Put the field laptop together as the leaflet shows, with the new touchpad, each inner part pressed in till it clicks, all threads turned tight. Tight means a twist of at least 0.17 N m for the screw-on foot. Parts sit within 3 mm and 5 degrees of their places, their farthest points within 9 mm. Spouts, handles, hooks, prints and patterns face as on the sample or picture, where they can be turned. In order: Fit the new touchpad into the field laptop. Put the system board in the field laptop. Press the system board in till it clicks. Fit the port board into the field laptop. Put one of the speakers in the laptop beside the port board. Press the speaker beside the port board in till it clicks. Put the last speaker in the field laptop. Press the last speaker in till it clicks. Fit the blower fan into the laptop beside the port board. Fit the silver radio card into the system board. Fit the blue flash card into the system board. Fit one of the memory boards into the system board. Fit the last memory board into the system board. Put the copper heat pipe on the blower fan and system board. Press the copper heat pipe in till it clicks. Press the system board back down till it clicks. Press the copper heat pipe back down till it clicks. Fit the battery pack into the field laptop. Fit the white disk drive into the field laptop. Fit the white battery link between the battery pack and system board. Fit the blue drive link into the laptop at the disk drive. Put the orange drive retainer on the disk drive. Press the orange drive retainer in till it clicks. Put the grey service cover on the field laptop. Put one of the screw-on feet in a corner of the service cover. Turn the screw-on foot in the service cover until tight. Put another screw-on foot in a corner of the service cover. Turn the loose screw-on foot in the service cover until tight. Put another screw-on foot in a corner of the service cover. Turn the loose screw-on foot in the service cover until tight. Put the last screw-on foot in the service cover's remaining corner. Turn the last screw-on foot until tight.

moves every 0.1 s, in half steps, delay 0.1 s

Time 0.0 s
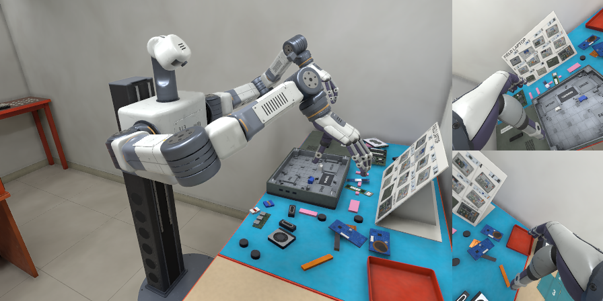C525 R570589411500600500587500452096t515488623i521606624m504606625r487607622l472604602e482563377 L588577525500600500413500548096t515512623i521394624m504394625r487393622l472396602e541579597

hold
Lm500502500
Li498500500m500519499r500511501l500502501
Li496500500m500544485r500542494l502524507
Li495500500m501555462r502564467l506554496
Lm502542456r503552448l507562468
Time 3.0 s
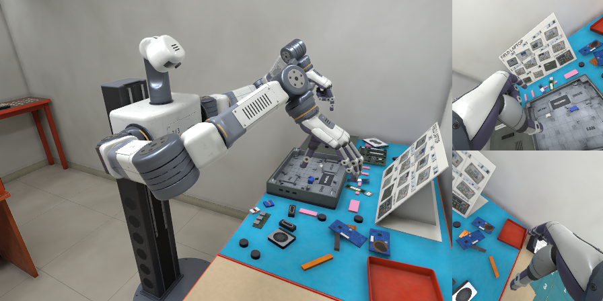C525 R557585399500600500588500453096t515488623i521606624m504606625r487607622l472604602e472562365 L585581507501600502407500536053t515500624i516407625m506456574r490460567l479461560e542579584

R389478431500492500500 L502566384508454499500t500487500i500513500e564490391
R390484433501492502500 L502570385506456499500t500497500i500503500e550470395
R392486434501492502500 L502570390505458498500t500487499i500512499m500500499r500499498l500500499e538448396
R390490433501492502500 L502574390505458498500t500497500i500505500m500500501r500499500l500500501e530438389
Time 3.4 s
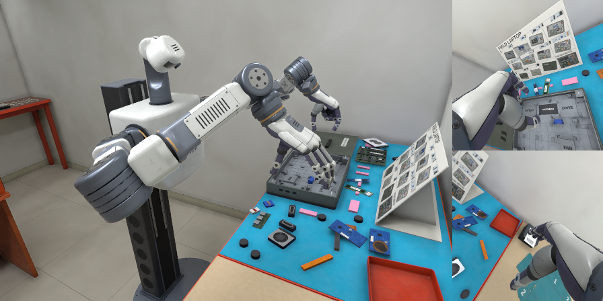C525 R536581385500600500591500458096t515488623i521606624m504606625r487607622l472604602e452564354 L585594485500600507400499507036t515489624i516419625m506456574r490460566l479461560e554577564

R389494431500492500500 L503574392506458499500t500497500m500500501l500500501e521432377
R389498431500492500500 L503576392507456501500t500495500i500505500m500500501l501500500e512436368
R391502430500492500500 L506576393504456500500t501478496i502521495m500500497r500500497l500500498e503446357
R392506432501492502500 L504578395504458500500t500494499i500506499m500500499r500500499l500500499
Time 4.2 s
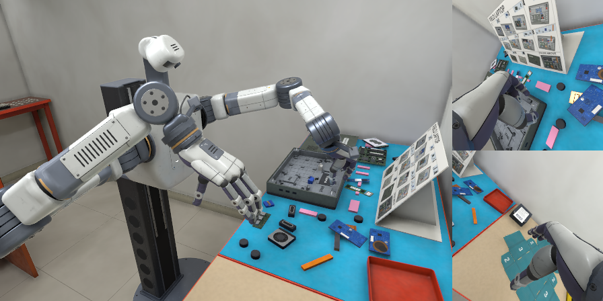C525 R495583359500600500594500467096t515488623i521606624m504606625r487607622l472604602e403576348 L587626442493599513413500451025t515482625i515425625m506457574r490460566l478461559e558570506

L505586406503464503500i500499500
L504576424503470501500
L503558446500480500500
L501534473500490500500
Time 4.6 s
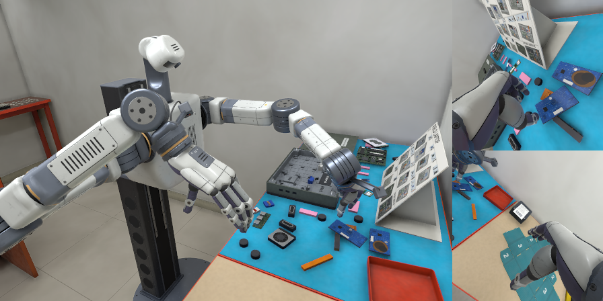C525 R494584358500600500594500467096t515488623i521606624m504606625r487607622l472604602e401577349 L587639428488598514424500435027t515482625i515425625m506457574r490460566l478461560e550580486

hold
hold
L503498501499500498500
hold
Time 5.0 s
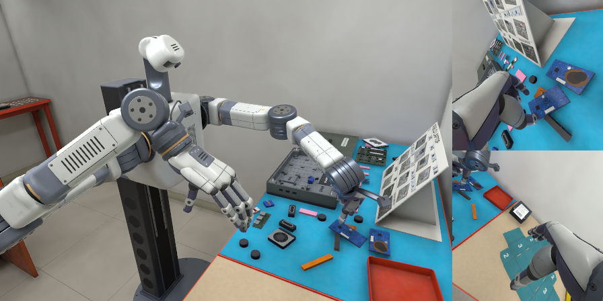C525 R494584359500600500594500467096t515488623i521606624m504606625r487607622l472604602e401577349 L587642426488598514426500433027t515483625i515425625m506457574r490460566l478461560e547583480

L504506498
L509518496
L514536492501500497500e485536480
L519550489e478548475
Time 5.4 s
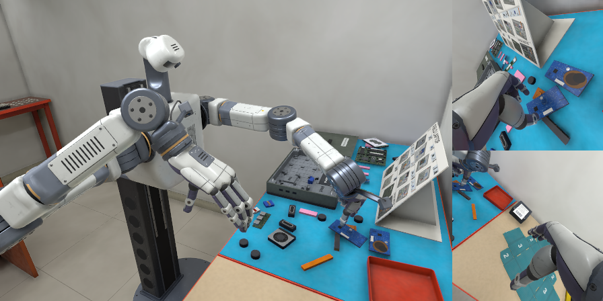C525 R494584359500600500594500467096t515488623i521606624m504606625r487607622l472604602e401577349 L588644425489598513426501433027t515483625i515425625m506457574r490460566l478461560e546584479

L516550491501500497500e478544475
L509538496e486524482
L502524499
L499516503
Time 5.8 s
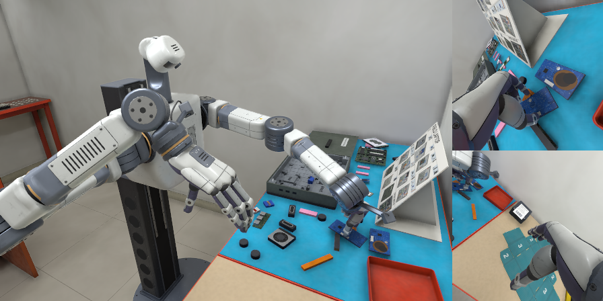C525 R494584358500600500594500467096t515488623i521606624m504606625r487607622l472604602e401577349 L591652424490598514426502433027t515483625i515425625m506457574r490460566l478461560e542592475

L499512503
hold
hold
L500506500t500499500i500505500
L500504500
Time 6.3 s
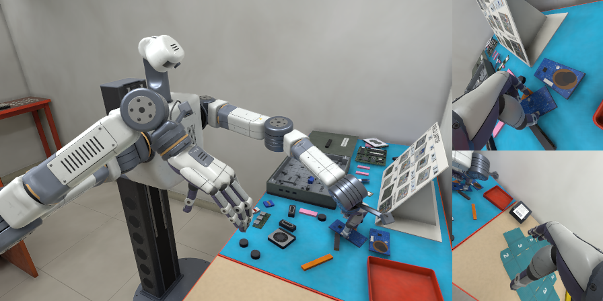C525 R494584359500600500594500467096t515488623i521606624m504606625r487607622l472604602e401577349 L591653424490599513426502433027t515482625i515425625m506457574r490460566l478461560e542592475

hold
Li500505500
Lt500498500i500501500
Lt501494499i501505499m500500499r500500499l501500499
L500504500t501489498i501509498m500500497r500500497l501500497
Lt501487498i501511498
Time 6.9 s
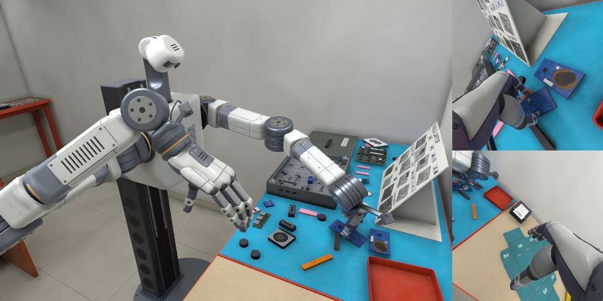C525 R494584359500600500594500467096t515488623i521606624m504606625r487607622l472604602e401577349 L591653424490599514426502433023t515482624i515430625m506457574r490460566l479461559e542592475

Li501510498m500500497r500500497
Lt501488498m500500497r500500497l501500498
Lm500500497l501499498
Lm500500497r500500497l501499498
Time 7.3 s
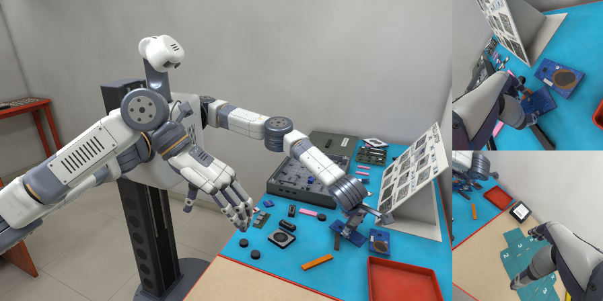C525 R494584359500600500594500467096t515488623i521606624m504606625r487607622l472604602e401577349 L591653424490599514426502433023t515481624i515430625m507456570r490460562l479461556e542592475

Lm500500497r500500497l500500498
hold
Lm500500497r500499497l500500498
L501500502
L501494502
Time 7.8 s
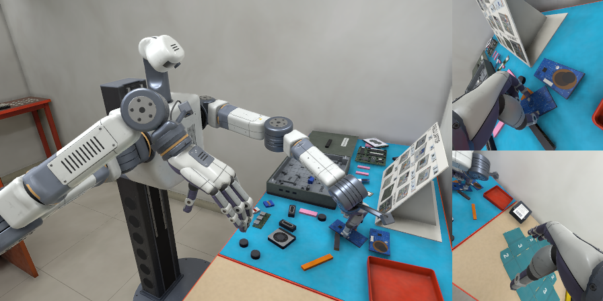C525 R494584359500600500594500467096t515488623i521606624m504606625r487607622l472604602e401577349 L591653424490599514426502433023t515481624i515430625m507456565r490460558l479460553e542592475

L502474504m500499498r500499499l500499499
L501444508500504500500
L501426523499512498500
L503426547497522499500r499499499l500499499
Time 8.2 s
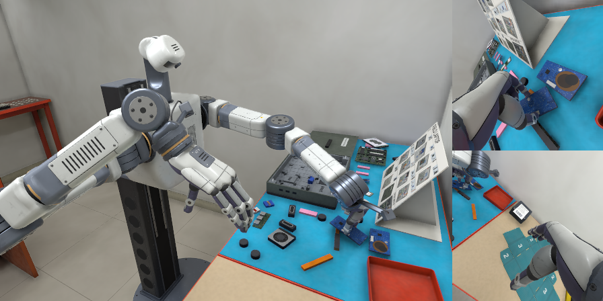C525 R494584358500600500594500467096t515488623i521606624m504606625r487607622l472604602e401577349 L591647425491599514425502434023t515481624i515430625m507455563r490459557l478459552e546587480

L505434567496530500500
L508442588495540498500e566446641
L507448606493548499500
L505458622493556499500
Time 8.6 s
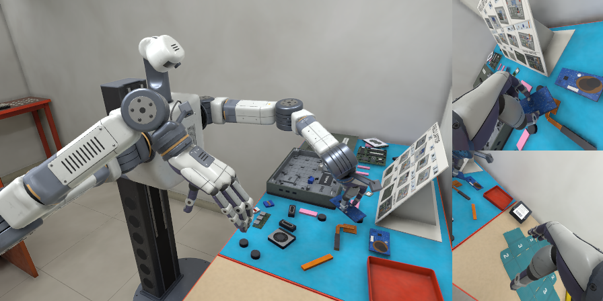C525 R494584358500600500594500467096t515488623i521606624m504606625r487607622l472604602e401577349 L593634438496599513412502452023t515481624i515430625m507455563r490458556l478458551e559577506

L507466630491560500500
L508480632491562500500e502484700
L509488631492562501500
L509502631493562503500
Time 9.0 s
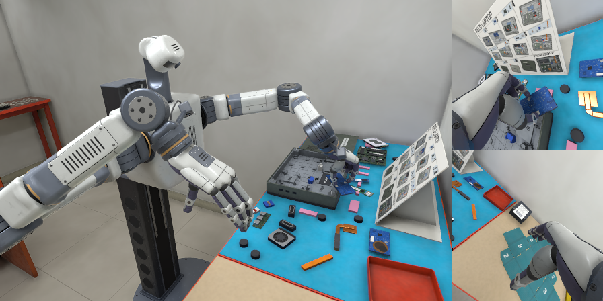C525 R494584359500600500594500467096t515488623i521606624m504606625r487607622l472604602e401577349 L594629460500600508401502484023t515481624i515430625m507455563r490458556l478458551e561574535

L509512631493562503500
L509528631493560503500
L509542625493558503500
L510550603493548503500
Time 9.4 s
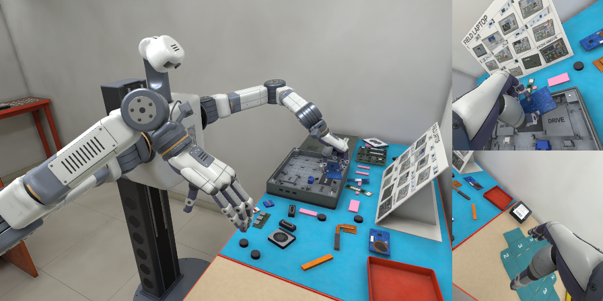C525 R494584359500600500594500467096t515488623i521606624m504606625r487607622l472604602e401577349 L595631484501600503403500525023t515481624i515430625m507455563r490458556l478458551e551578571

L508552568494532501500
L504538535496516502500
L502520514500506500500
L502504504500502500500
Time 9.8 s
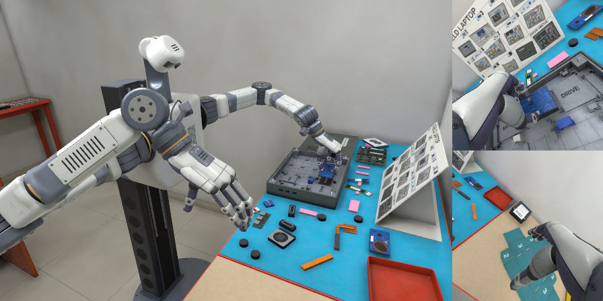C525 R494584359500600500594500467096t515488623i521606624m504606625r487607622l472604602e401577349 L597640499500600499412501548023t515481624i515430625m507455563r490458556l478458551e540583587

hold
hold
L499506498500498500500
L501516497503496501500e504496494
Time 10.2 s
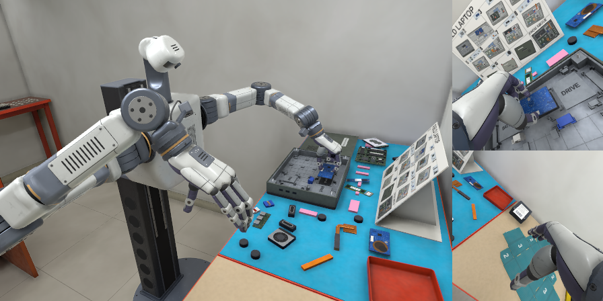C525 R494584359500600500594500467096t515488623i521606624m504606625r487607622l472604602e401577349 L597641500500600499413501549023t515481624i515430625m507455563r490458556l478458551e539584587

L501532497e508498492
L502540499
L500538500
L499526498
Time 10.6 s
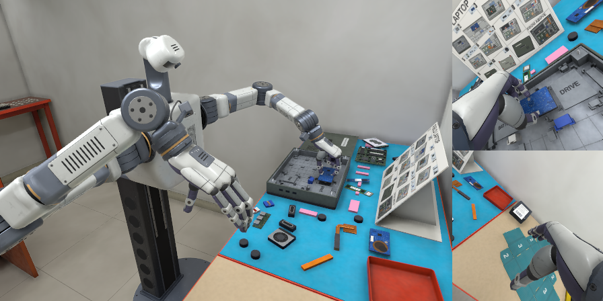C525 R494584358500600500594500467096t515488623i521606624m504606625r487607622l472604602e401577349 L597647500500600500412499547023t515481624i515430625m507455563r490458556l478458551e541584586

L500514500
L500510500
hold
L500506500
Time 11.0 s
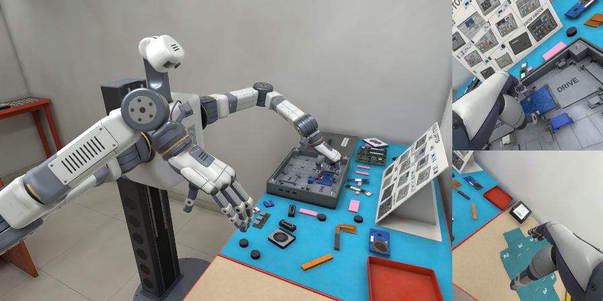C525 R494584358500600500594500467096t515488623i521606624m504606625r487607622l472604602e401577349 L597649500500600500412500547023t515481624i515430625m507455563r490458556l478458551e541585586

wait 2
L500512500
L500516500
L498520501
L499526503
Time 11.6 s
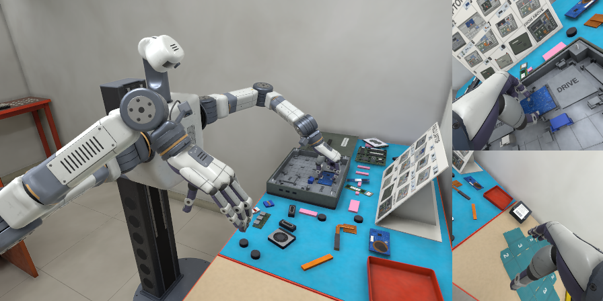C525 R493584359500600500594500467096t515488623i521606624m504606625r487607622l472604602e401577349 L597649499501600500412501547024t515481624i515430625m507455563r490458556l478458551e541585585

L501530502
L501532502
hold
L499532503
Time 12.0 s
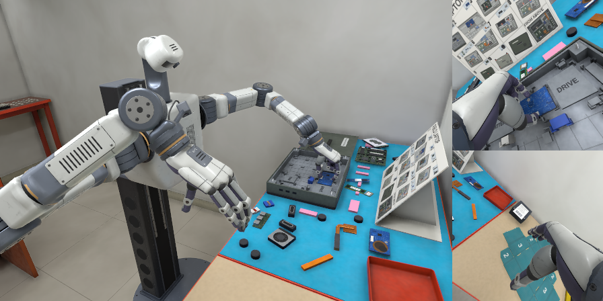C525 R493584359500600500594500467096t515488623i521606624m504606625r487607622l472604602e401577349 L597649499501600500412501547024t514482624i515431625m507455563r490458556l478458551e541585585

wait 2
L499526503t501488499i501507499m500500501r500499501l500500501
L499520503t501493500i501502500m500501505r500501504
L499508503t501498500i500496500m500499507r500502508l501502504
L499492503t501500500i500494501m500501510r500501506l501503507
L501464502i500493501r500500503l501502506
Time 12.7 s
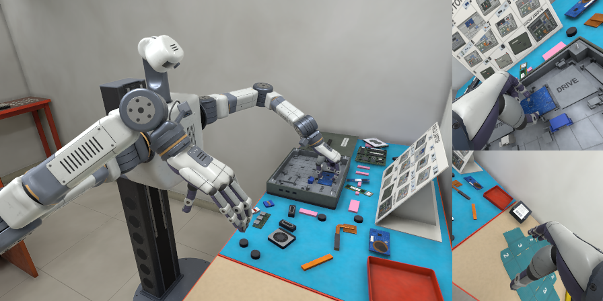C525 R493584358500600500594500467096t515488623i521606624m504606625r487607622l472604602e401577349 L597649499500600500412500547024t514481624i515430625m507456569r490459561l478460554e541585585

L500436500i500494501r500500502
L498432501i500499500r500501503l500500502
L497446499r500500502
L500472500r500500502
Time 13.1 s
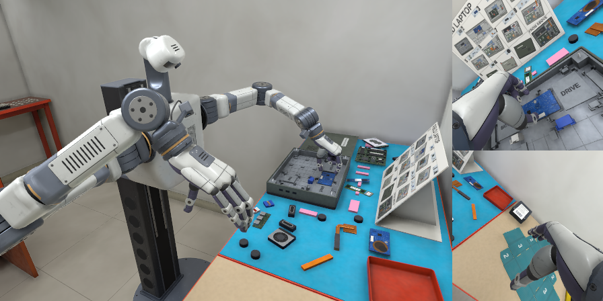C525 R494584358500600500594500467096t515488623i521606624m504606625r487607622l472604602e401577349 L597640500500600500412500547027t515482624i515423626m507457574r490460564l479461559e540583586

hold
hold
hold
L500482500t500499500i500502500
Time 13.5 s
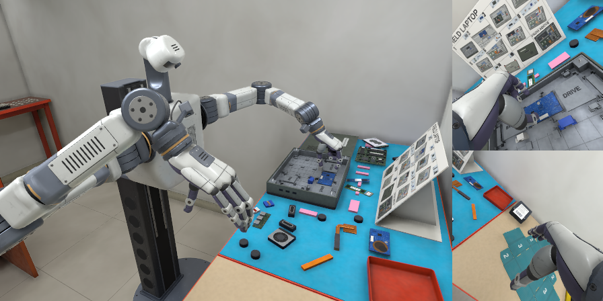C525 R494584359500600500594500467096t515488623i521606624m504606625r487607622l472604602e401577349 L597637500500600500412500547027t515482624i515424626m507457574r490460566l478461559e540582587

L500466500t501495499i501506499m500500499r500500499l501500499
L502468499t500499500i500501500m499500500r500501500l501500500
L500486500t500495499i500505499m500500499r500500499
Lt500500501i500499500m500500501r500500501
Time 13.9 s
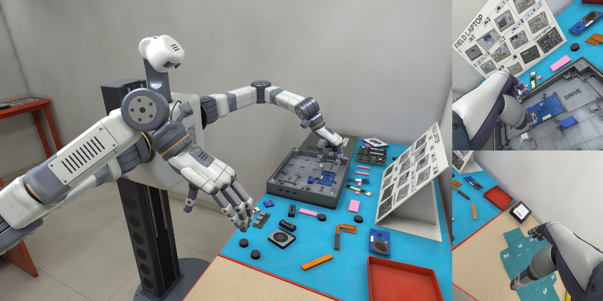C525 R494584358500600500594500467096t515488623i521606624m504606625r487607622l472604602e401577349 L597632500500600500412500547022t515479624i515427625m506457574r490460566l479461559e540582587

hold
L500500500
Lt500501500 B500500496
B500500485
Lr500500499 B500500468
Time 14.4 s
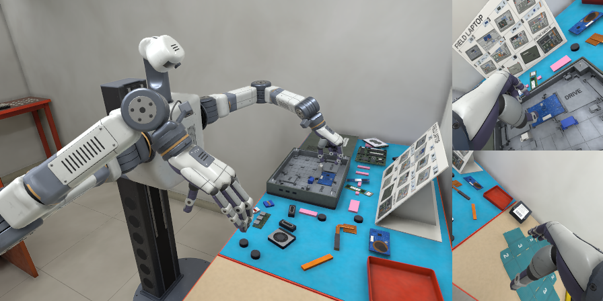C525 R493584358500600500594500467096t515488623i521606624m504606625r487607622l472604602e401577349 L597632499500600500412500547022t515479625i515427625m506457575r490460567l479461559e540582586

B500500452
B500500440
B500500432
B500500428
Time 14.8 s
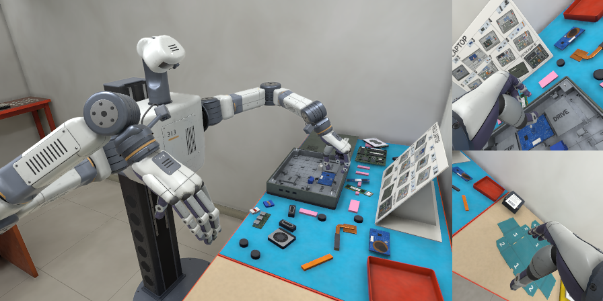C525 R473584351500600500588500453096t515488623i521606624m504606625r487607622l472604602e377577357 L597632475500600500420500560023t515480625i515427625m506457575r490460566l479461559e556582566

B500500429
B500500435
B500500444
B500500458
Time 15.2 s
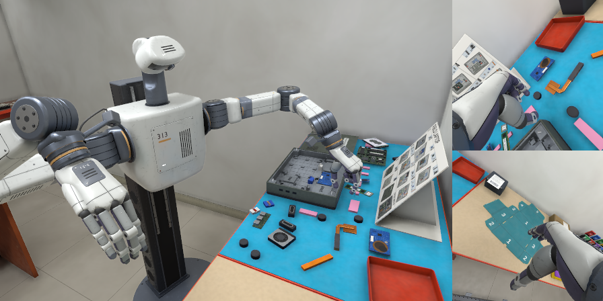C525 R445584346500600500577500436096t515488623i521606624m504606625r487607622l472604602e353577370 L591632443500600501434499575023t515480625i515427625m506457575r490460566l479461559e568582542

B500500474
hold
hold
hold
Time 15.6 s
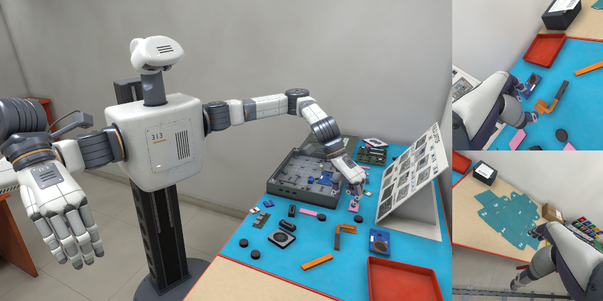C525 R435584346500600500573500431096t515488623i521606624m504606625r487607622l472604602e347577374 L587632432500600501439499579023t515480625i515427625m506457575r490460566l479461559e571582535

hold
hold
L513490520500490500500
L530480544500478500500
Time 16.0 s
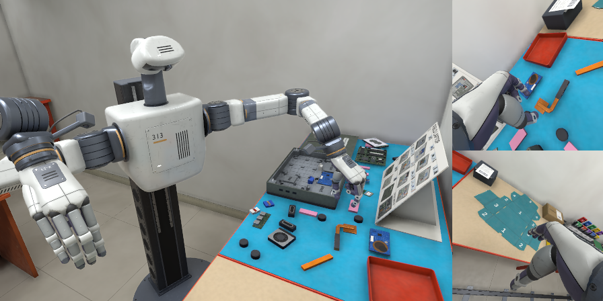C525 R436584346500600500573500432096t515488623i521606624m504606625r487607622l472604602e348577374 L587632433500600500438500579023t515480625i515427625m506457575r490460566l479461559e571582536

L552474578500460500500
L565478603500450500500
L575486616500442500500
L577490617500440500500
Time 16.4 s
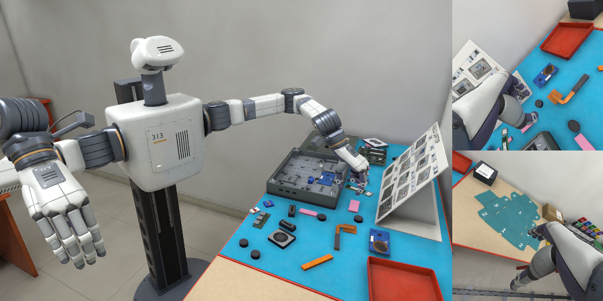C525 R436584346500600500573500432096t515488623i521606624m504606625r487607622l472604602e348577374 L597627449500600500420500559023t515480625i515427625m506457575r490460566l479461559e565583548

L578496619500438500500
L577500617502440499500
L579504620502440499500
L578504619502440499500
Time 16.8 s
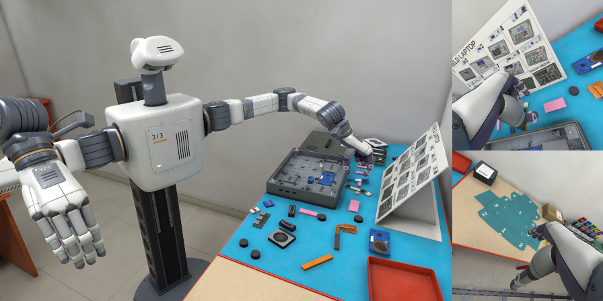C525 R436584346500600500573500432096t515488623i521606624m504606625r487607622l472604602e348577374 L610627469500600500404500528023t515480625i515427625m506457575r490460566l479461559e561584555

L576508619502440499500
L576510615500440500500
L578512619500440500500
L578516619502440499500
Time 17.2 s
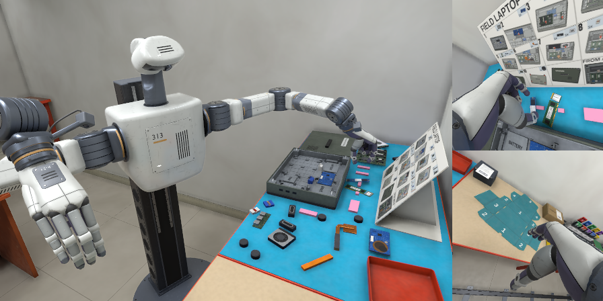C525 R436584346500600500573500432096t515488623i521606624m504606625r487607622l472604602e348577374 L625628491500600500401500488023t515480625i515427625m506457575r490460566l479461559e557584561

L577518617502442499500
L576520615502442499500
L576524613502442499500
L576528615502440499500
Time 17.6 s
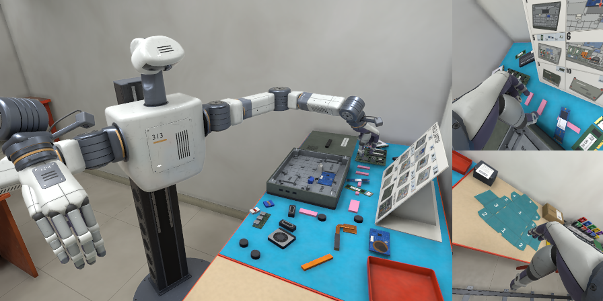C525 R436584346500600500573500432096t515488623i521606624m504606625r487607622l472604602e348577374 L642632517499600500416499446023t515480625i515427625m506457575r490460566l479461559e558584559

L576534615502442499500
L572536610501444497500
Re501500502 L558538588501454497500e535498441
L542534562501466497500
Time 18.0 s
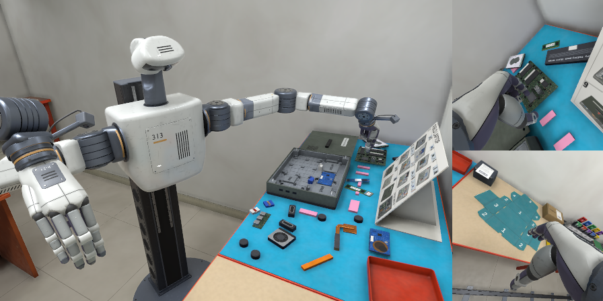C525 R436584346500600500573500432096t515488623i521606624m504606625r487607622l472604602e348577374 L656638539500600500442499419023t515480625i515427625m506457575r490460566l479461559e564585550

L524520531
L509510511502494499500
hold
L500500500500500500500
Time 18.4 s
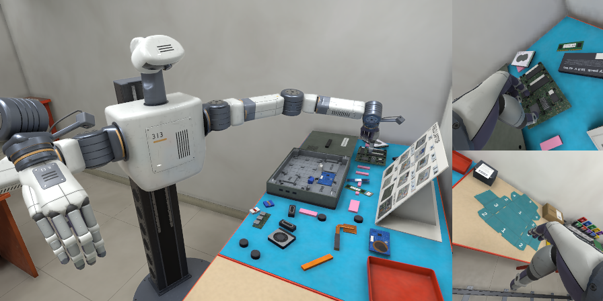C525 R436584346500600500573500432096t515488623i521606624m504606625r487607622l472604602e348577374 L660642545500600500451500413023t515480625i515427625m506457575r490460566l479461559e567585545

hold
hold
L505512496
L510526493
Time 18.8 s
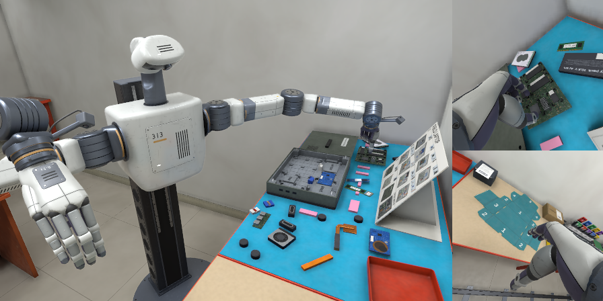C525 R436584346500600500573500432096t515488623i521606624m504606625r487607622l472604602e348577374 L660642545500600500451500413023t515480625i515427625m506457575r490460566l479461559e567585545

L517542488
L519548489
L514542492
L505530498
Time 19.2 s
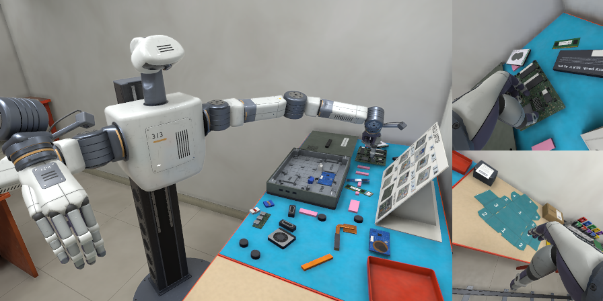C525 R436584346500600500573500432096t515488623i521606624m504606625r487607622l472604602e348577374 L663650543500600500451500413023t515480625i515427625m506457575r490460566l479461559e570588538

L500518500
L500512500
L500508500
hold
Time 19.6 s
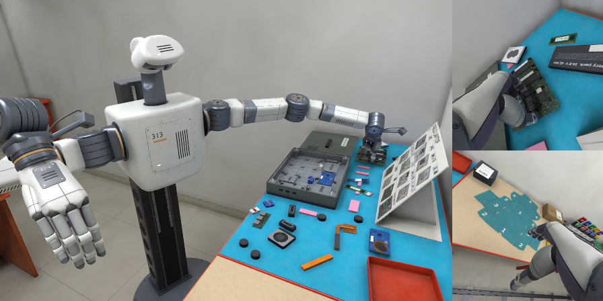C525 R436584346500600500573500432096t515488623i521606624m504606625r487607622l472604602e348577374 L663653543500600500451500413023t515480625i515427625m506457575r490460566l479461559e570589537

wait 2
Lt500495500i500504500
L502502499
hold
Lt500495500i500504500
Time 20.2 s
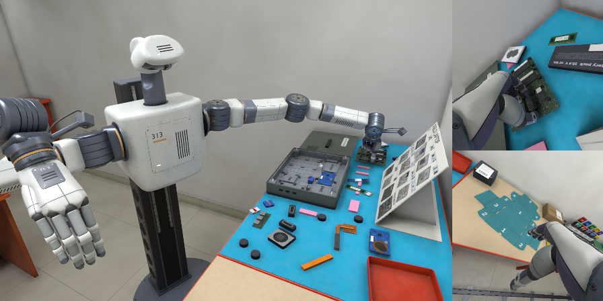C525 R436584346500600500573500432096t515488623i521606624m504606625r487607622l472604602e348577374 L663653543500600500451500413020t515478625i515429625m506457575r490460566l479461559e570589537

Lt500495500i499504500
Lt500495500
Lt500494500i500505500
Lt500494500i501500500
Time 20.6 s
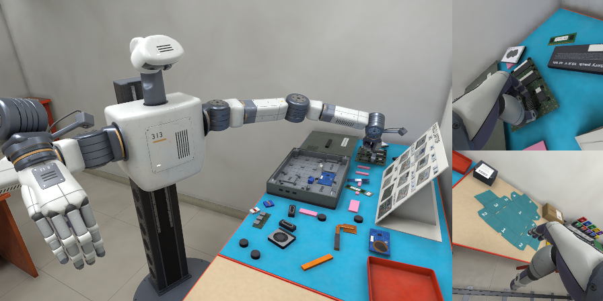C525 R436584346500600500573500432096t515488623i521606624m504606625r487607622l472604602e348577374 L663653543500600500451500413014t515474625i515432625m506457575r490460566l479461559e570589537

Lt500497499i500502499
Lt501491497i501508498m500500498r500500499l500500499
L501502502t502486495i502515496m500500497r500500497l500500497
Lt502482495i503518495m500500497
Lm500500497r500500497l501500497
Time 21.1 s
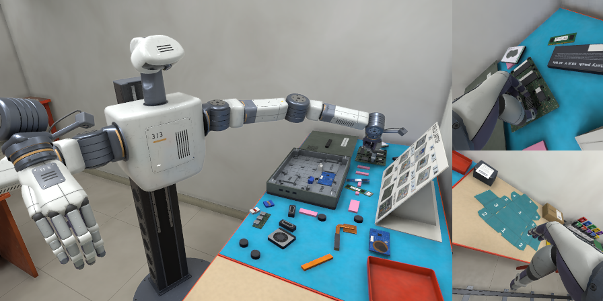C525 R436584346500600500573500432096t515488623i521606624m504606625r487607622l472604602e348577374 L663653543500600500451500413012t515472624i515434625m507457572r490460564l479461558e570589537

Lm500500497r500500497l501499498
Lt501483495m500500497l501499498
Lm500500497r500500497l500500498
Lm500500497l500500498
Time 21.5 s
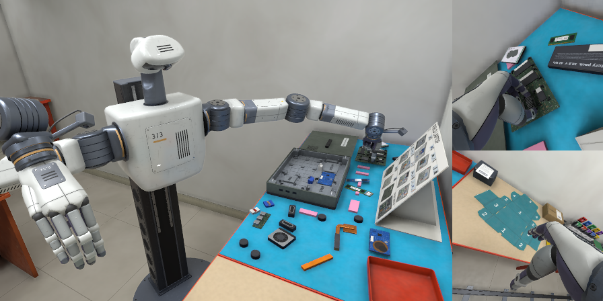C525 R436584346500600500573500432096t515488623i521606624m504606625r487607622l472604602e348577374 L663653543500600500451500413011t515471624i516434625m507457568r490460561l479460554e570589537

Lm500500497r500499497l500500498
hold
Lt502483495m500500497r500499498l500499498
hold
hold
